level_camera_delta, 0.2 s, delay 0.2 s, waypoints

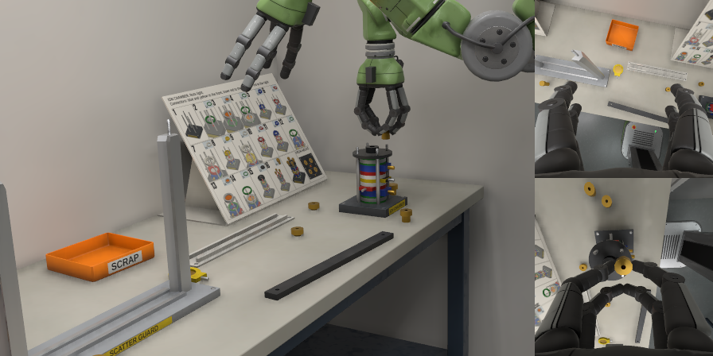R 222 302 1630, 0 100 0, 83 0 -56, 18, tips 19 -17 147, 18 17 147, -18 5 143, -18 -6 143. L -21 130 1253, -43 88 19, 40 0 91, 126, tips 18 74 147, 18 -74 147, -18 -74 147, -18 74 147. Base. Camera 478, -1 23 97, 100 5 0

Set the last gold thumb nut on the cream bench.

R480530430500508500486t500517493i500476489m500488494r500511495 L500500500499501500500t500500500r500500500 B500500500
